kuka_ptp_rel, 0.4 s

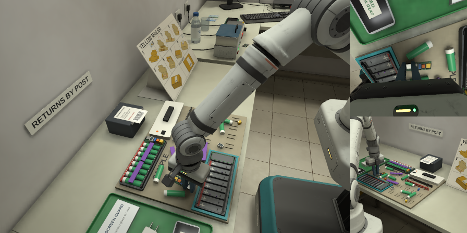R joints -29 50 88 -1 42 -41, 589 292 778, 0 -1 -100, 94 -33 0, 13. Torso joints 456. Base. Camera 515 664 1408, 20 -72 -66, -97 -23 -5

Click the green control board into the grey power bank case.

PTP_REL {A1 0.01, A2 -0.40, A3 0.07, A4 0.00, A5 0.32, A6 -0.01}
GRIP(6.1)
